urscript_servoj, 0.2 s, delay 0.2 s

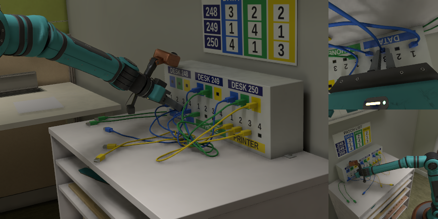R joints -15 14 100 -59 31 75, 918 135 66, 77 -24 -59, 29 96 0, 13. Camera -193 -963 436, 67 70 -24, 71 -70 -6
servoj([-0.2679, 0.2402, 1.7381, -1.0225, 0.5333, 1.3097])
rq_move(224)

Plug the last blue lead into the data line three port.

servoj([-0.2664, 0.2390, 1.7384, -1.0068, 0.5312, 1.2994])
rq_move(190)
